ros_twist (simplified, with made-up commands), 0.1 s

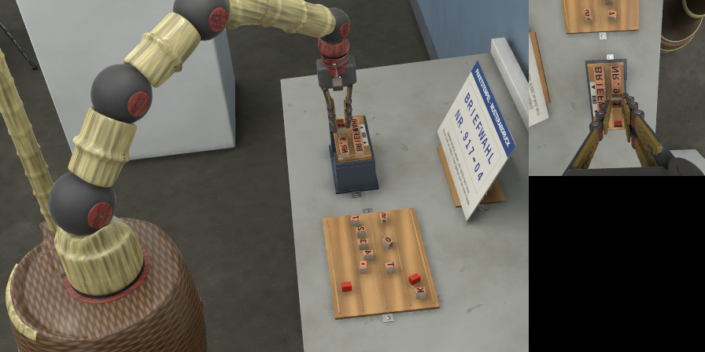R 717 249 154, 0 -1 -100, -92 38 0, 21. Camera 6 -1232 1385, 24 73 -64, 90 -41 -13

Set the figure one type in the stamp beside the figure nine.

twist: {linear: {x: -0.003, y: 0.004, z: -0.005}, angular: {x: 0.00, y: 0.00, z: 0.00}}
gripper: {position: 0.013}
